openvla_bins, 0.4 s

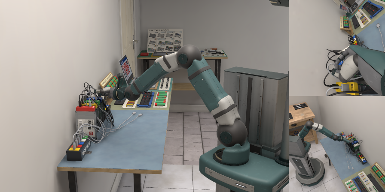R -256 -23 1704, -100 -3 4, 4 10 99, 0, tips 17 39 106, 19 52 109, 7 45 62. Base. Camera 681, -2 -96 -29

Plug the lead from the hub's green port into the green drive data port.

128 130 133 128 128 128 0 128 128 128 128 128 128 128 128 128 128 128 128
